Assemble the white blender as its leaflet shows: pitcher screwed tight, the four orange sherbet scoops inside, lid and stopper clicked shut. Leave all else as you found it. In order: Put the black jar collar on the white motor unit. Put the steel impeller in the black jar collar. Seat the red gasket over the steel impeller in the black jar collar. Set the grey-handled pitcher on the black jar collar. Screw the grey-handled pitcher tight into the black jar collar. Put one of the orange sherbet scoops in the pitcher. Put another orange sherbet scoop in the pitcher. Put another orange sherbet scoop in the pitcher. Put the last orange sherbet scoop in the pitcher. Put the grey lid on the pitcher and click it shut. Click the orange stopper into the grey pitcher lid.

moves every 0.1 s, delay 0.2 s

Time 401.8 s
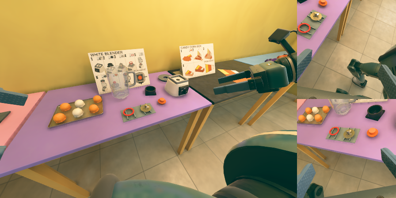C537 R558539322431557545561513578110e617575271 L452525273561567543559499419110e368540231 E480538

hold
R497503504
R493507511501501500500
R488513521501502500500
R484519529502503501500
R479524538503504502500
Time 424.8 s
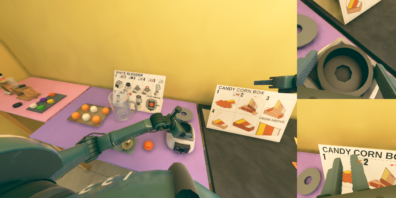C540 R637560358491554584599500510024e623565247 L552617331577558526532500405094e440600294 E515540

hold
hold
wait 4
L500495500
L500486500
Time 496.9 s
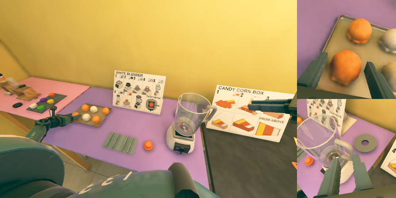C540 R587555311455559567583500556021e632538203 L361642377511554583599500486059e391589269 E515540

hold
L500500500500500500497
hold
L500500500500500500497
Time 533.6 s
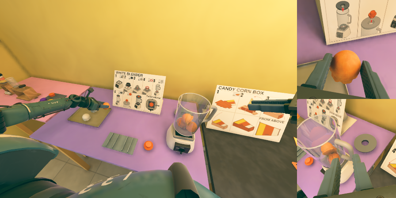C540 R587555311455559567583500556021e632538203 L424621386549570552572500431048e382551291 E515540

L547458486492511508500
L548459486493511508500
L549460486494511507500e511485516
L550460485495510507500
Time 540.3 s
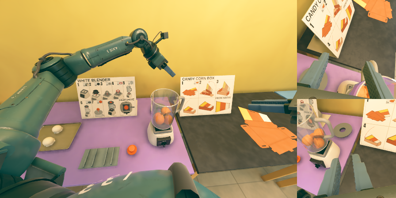C540 R587555311455559567583500556021e631538200 L529551368571569514519500402058e429532325 E515540

B501506464
B501504479
hold
hold
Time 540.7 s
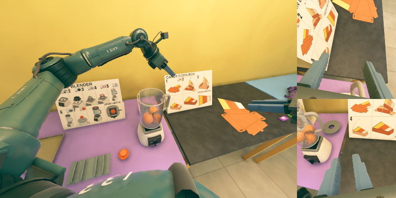C540 R587555311455559567583500556021e632538203 L529551368571569514519500402058e427532324 E515540

hold
hold
L497508503500499501497
L492518508500497502496
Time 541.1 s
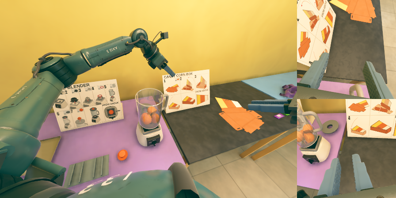C540 R587555311455559567583500556021e632538203 L529551368571569514519500402058e427532324 E515540

L487529516499496503497
L484536523498494505500
L480544530498492507497
L477547532498492507500
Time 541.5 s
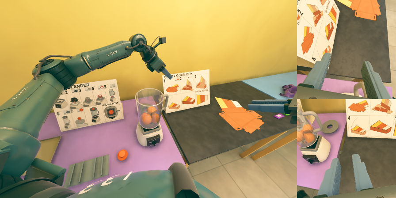C540 R587555311455559567583500556021e632538203 L526560372568571517524500403052e426536324 E515540

L474551531498491507497
L472552527497490508500
L470553522497490508497
L470553517497490507500
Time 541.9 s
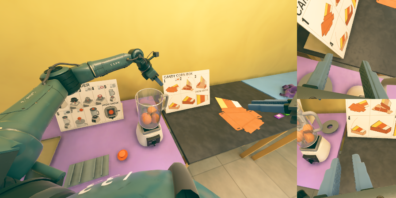C540 R587555311455559567583500556021e632538203 L516580385558579522536500407046e427542324 E515540

L469555512497490506497
L470556508497490505500
L472558505498490505497
L477557502498491505500
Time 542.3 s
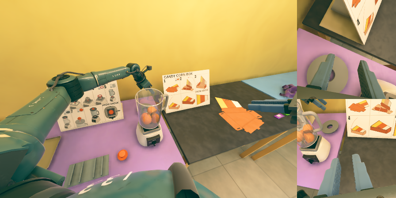C540 R587555311455559567583500556021e632538203 L503603392546585526549500413040e427550323 E515540

L482553501497492504497
L488545501498492503500
L493534501498494503497
L498523501499496502500
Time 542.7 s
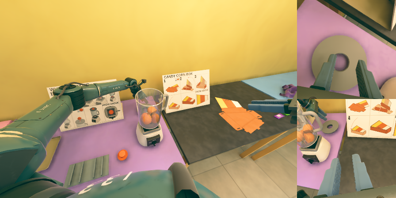C540 R587555311455559567583500556021e632538203 L494627393538588527560500420034e429559321 E515540

L500511501499498501497
hold
L500499500500500500497
hold
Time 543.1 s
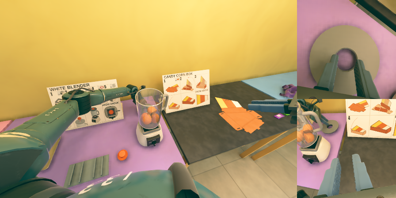C540 R587555311455559567583500556021e632538203 L493635394534590528564499423028e432562321 E515540

L500500501500500500497
hold
L500500500500500500497
L500500499500500500478
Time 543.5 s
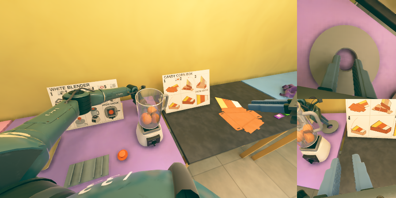C540 R587555311455559567583500556021e632538203 L493635394534590528564500423022e432562321 E515540

L501505500
L502510502
L503517502501500501500
L504521502
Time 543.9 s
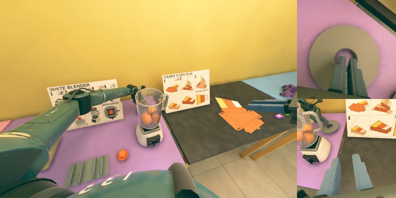C540 R587555311455559567583500556021e632538203 L493636394534590528564500423000e433563321 E515540

L502521501
L501515501
L500508500
hold
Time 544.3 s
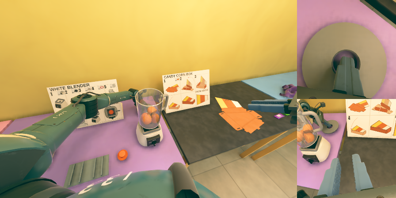C540 R587555311455559567583500556021e632538203 L494644395533590528564501423000e439567320 E515540

hold
L500501500500500500533
hold
L500501500
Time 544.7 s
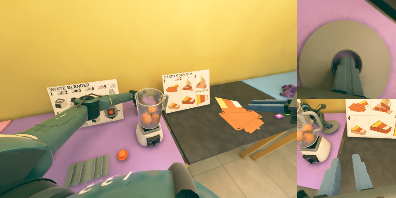C540 R587555311455559567583500556021e632538203 L494646395533590528564501423000e439568320 E515540

hold
hold
L500498500
L500490500
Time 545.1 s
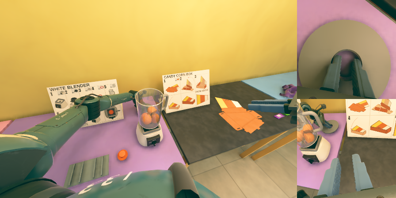C540 R587555311455559567583500556021e632538203 L494646395533590529564501423018e439568320 E515540

L500479501
L500466501
L500457500e482472507
L500447501e482469506
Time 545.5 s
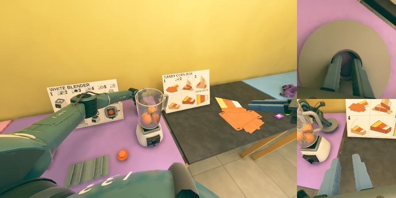C540 R587555311455559567583500556021e632538203 L494638395533590529564501423018e435563321 E515540

L500441500e482468504
L500439500
L500439499
L500438497
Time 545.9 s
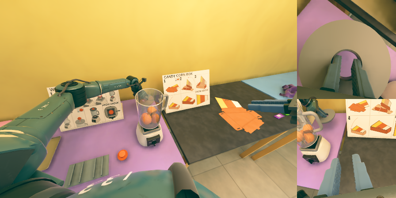C540 R587555311455559567583500556021e632538203 L494614395533590529564501423018e428550323 E515540

L501438495
L500439492
L501440489
L501441483
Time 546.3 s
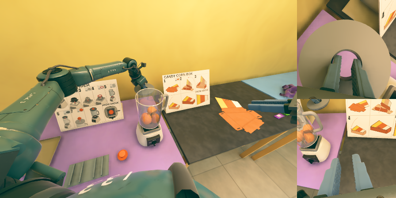C540 R587555311455559567583500556021e632538203 L494588393533590529564501423018e423538323 E515540

L503443476
L504449468499500500500
L506456460
L507467452
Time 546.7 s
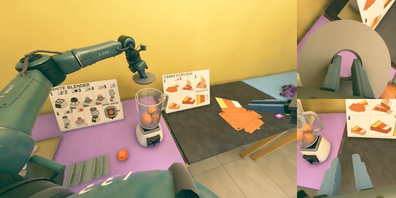C540 R587555311455559567583500556021e632538203 L495564383533590528564501423018e419528321 E515540

L509477445e484485490
L510490442e486489491
L511502442e488494493
L511512450499501499500
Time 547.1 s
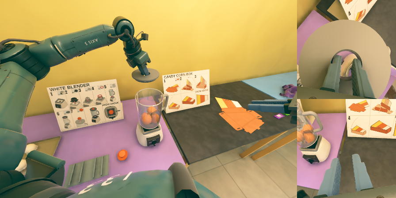C540 R587555311455559567583500556021e632538203 L498553360533590528564501423018e412521317 E515540

L510518460
L506521475
L503517487
L501510496
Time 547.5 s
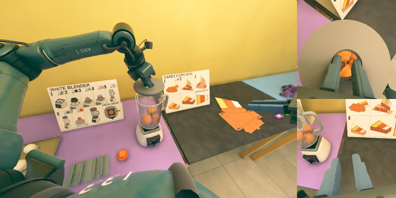C540 R587556311455559567583500556021e632538203 L502560343534590528563500423018e410523316 E515540

L501504499
hold
L500500500
hold
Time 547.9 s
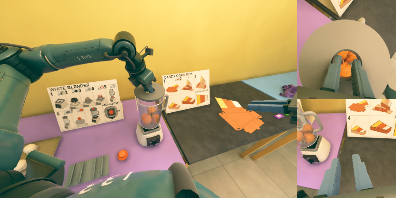C540 R587556311455559567583500556021e632538203 L502563342534590527563499422018e410524316 E515540

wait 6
L500501499
L500504499
L500506499499500501500
L500506498
L500505498
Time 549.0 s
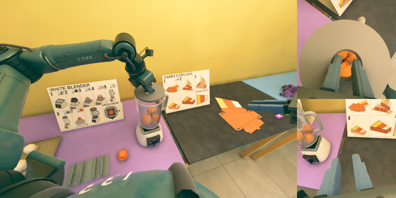C540 R587556311455559567583500556021e632538203 L502564342534590527563499422018e410524316 E515540

L500505498
L500505499
L500506500499500500500
L500500500500500500500
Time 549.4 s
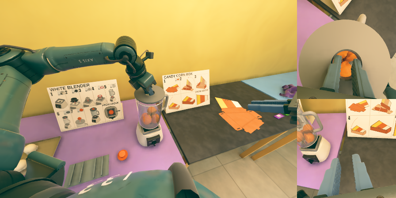C540 R587556311455559567583500556021e632538203 L502566342534590528563500422018e410525316 E515540

hold
hold
hold
hold
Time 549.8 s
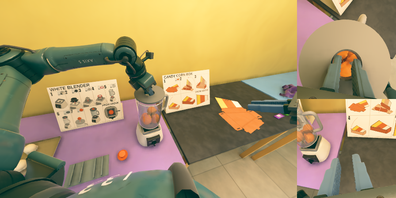C540 R587556311455559567583500556021e632538203 L502566341533590528563501423018e410525316 E515540

hold
hold
L500501500499500499500
hold
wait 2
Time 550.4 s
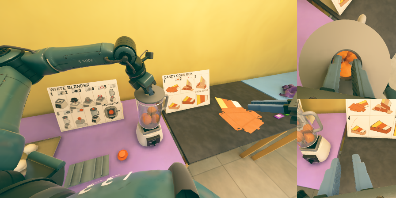C540 R587556311455559567583500556021e632538203 L502566342534590527563499423018e409525316 E515540

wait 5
L501499500
L501498499
hold
L500500499
L500502499
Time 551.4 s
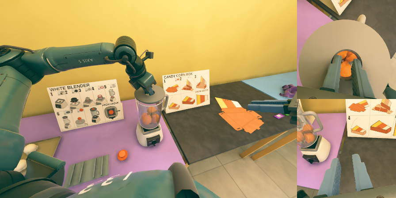C540 R587556311455559567583500556021e632538203 L502565341534590527563499423018e409525316 E515540

L500504499
L500505500
L500507500
L500500500500500500500
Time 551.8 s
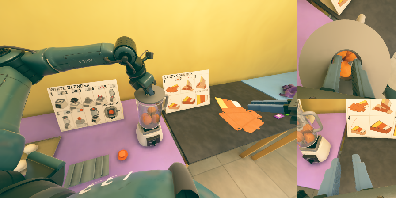C540 R587556311455559567583500556021e632538203 L502566341535590528563499423018e409525316 E515540

hold
L500499500498500500500
L500500500
L500500500
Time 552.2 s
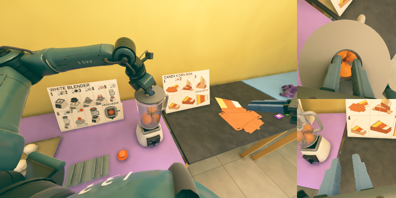C540 R587556311455559567583500556021e632538203 L502566341535589528563500423018e409525316 E515540

hold
hold
L500501500
L500502500500501501500
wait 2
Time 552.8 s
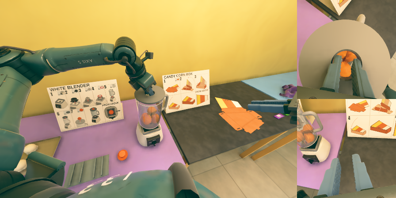C540 R587556311455559567583500556021e632538203 L502566341535590527563499423018e409525316 E515540

hold
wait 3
L500500500
L500498500499499499500
L500498499
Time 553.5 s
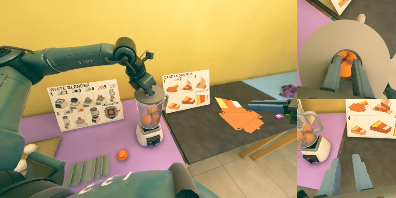C540 R587556311455559567583500556021e632538203 L502566341534590528563500422018e409525316 E515540

hold
L500500499
L501502499
L500504500
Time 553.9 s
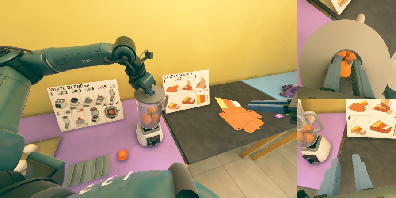C540 R587556311455559567583500556021e632538203 L502565341535590527563499423018e409525316 E515540

L500505500
L500504500
L500504500
L500505500
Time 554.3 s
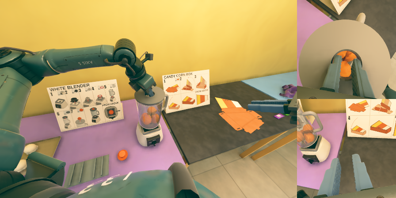C540 R587556311455559567583500556021e632538203 L502567341535590527563499423018e409526316 E515540

L500505499
L500505499
L500506499
L500500500
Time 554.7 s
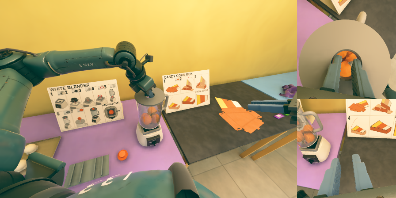C540 R587556311455559567583500556021e632538203 L502568341535589528563499423018e409527316 E515540

hold
hold
hold
hold
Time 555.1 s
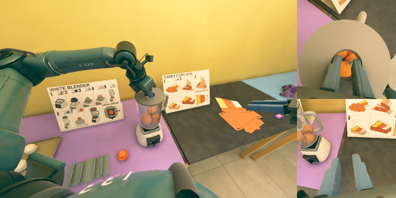C540 R587556311455559567583500556021e632538203 L502568341535590527563499423018e409527316 E515540

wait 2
L500501500
L500502500
L500502500499501501500
hold
L500502500499500500500
hold
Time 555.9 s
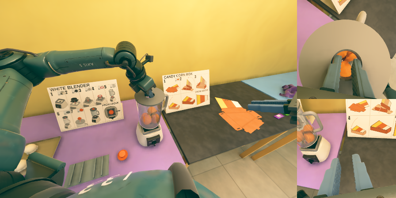C540 R587556311455559567583500556021e632538203 L502568341534590527563500422018e409527316 E515540

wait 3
L500501500
L500500500
L500498499
L501498499
L501499499
L501501499
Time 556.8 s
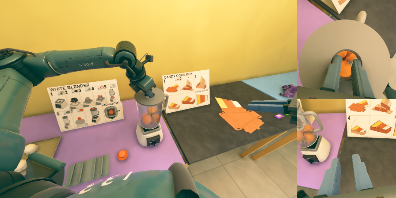C540 R587556311455559567583500556021e632538203 L502568341534590527563499422018e409526316 E515540

L500503499
L500504499
L500506499500500500500
L500500500500500500500
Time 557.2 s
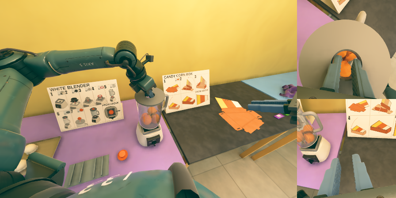C540 R587556311455559567583500556021e632538203 L502568340534590527563499422018e409527316 E515540

hold
L501500500
hold
hold
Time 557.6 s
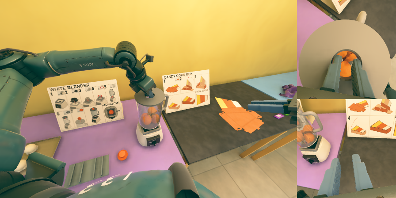C540 R587556311455559567583500556021e632538203 L502568340534590528563500422018e409527316 E515540

hold
hold
L500501499
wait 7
L501500500
L501499500498500499500
L501498499
hold
L501500499500500500500
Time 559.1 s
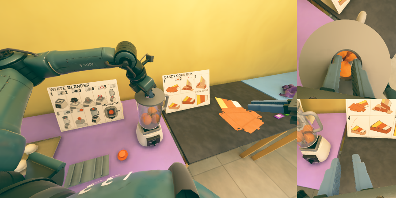C540 R587556311455559567583500556021e632538203 L502568340535590527563499423018e409527316 E515540

L501501499
L501503499
L501505499
L500500500500500500500
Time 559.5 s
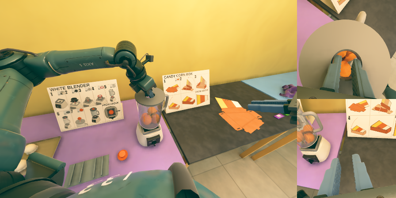C540 R587556311455559567583500556021e632538203 L503568340535590527563499423018e409527316 E515540

L501500499499500500500
hold
hold
L500500499
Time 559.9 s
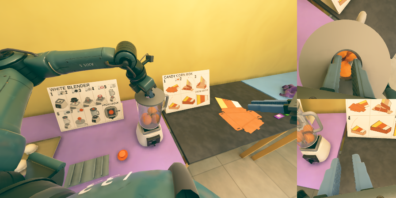C540 R587556311455559567583500556021e632538203 L503568340534590528563500423018e409527316 E515540

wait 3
L501499499
L501497499
L501497499
L501498499
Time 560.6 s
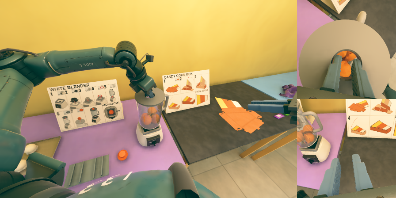C540 R587556311455559567583500556021e632538203 L503568340534590527563499423018e409527316 E515540

L501500499
L501502499
L501504499
L500505499
L500500500
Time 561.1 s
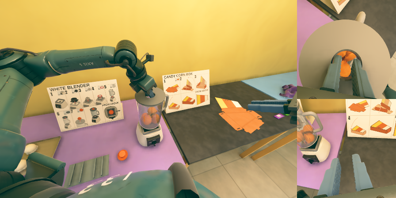C540 R587556311455559567583500556021e632538203 L503568340534590527563499423018e410527316 E515540

L501499499
hold
hold
hold
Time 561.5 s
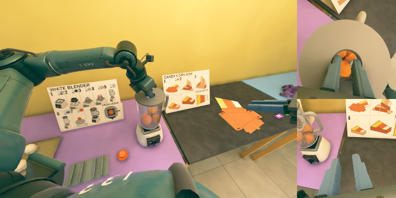C540 R587556311455559567583500556021e632538203 L503568340534590527563499423018e410527316 E515540

hold
hold
hold
L500500500
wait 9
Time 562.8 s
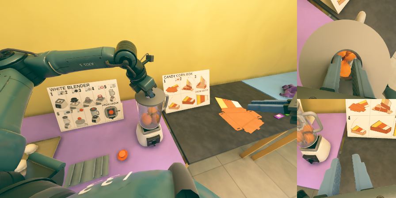C540 R587556311455559567583500556021e632538203 L503568340534590527563499423018e410527316 E515540

hold
hold
hold
hold
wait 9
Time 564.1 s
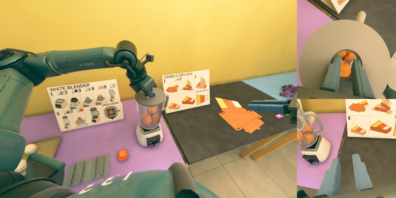C540 R587556311455559567583500556021e632538203 L503568340534590527563499423018e410527316 E515540

hold
hold
hold
hold
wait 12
